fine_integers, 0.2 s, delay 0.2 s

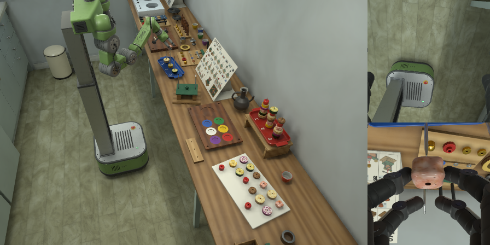R 541 120 1064, 57 8 -82, -15 99 0, 29, tips 18 -23 147, 18 22 147, -18 14 144, -18 -14 144. L 95 750 1009, 0 0 -100, 100 10 0, 126, tips 18 74 147, 18 -74 147, -18 -74 147, -18 74 147. Base. Camera 106 -1740 2141, 20 68 -71, 96 -28 0
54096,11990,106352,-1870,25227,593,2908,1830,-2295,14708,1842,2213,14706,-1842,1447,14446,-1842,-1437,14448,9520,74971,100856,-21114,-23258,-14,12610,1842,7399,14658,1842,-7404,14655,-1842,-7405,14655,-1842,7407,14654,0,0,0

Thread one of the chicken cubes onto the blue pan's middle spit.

54132,11992,105528,-1872,25229,606,1431,1832,-1562,14453,1742,1174,14411,-1842,1438,14451,-1842,-1428,14453,9537,75029,100811,-21114,-23256,-10,12610,1842,7401,14657,1842,-7409,14653,-1842,-7409,14653,-1842,7409,14653,2,7,1
